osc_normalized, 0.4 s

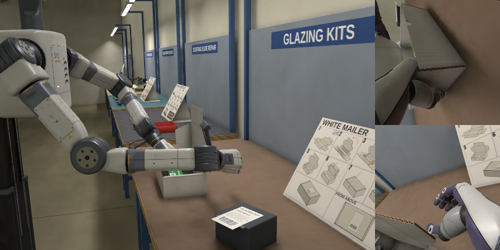R 670 -69 135, -13 90 -41, 99 15 2, 42, tips 15 18 124, 21 75 125, 4 75 125, -13 76 122, -28 78 109. L 505 179 22, 57 19 -80, -22 97 8, 4, tips 15 -37 124, 20 -55 125, 4 -56 125, -13 -56 121, -28 -55 109. Base. Camera 522 -1240 480, 2 98 -18, 100 -3 -3

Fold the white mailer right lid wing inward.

[-0.220, -0.048, 0.004, 0.000, 0.000, 0.000, 0.11, 0.000, 0.000, 0.000, 0.000, 0.000, 0.000, 0.000, 0.000, 0.000, 0.000, 0.000, 0.000, 0.000, 0.000, 0.000, 0.000, 0.000, 0.000, 0.000, 0.000, 0.000, 1.00, 0.000, 0.000, 0.000, 0.000, 0.000, 0.000, 0.000, 0.000, 0.000, 0.000, 0.000, 0.000, 0.000, 0.000, 0.000, 0.000, 0.000, 0.000]
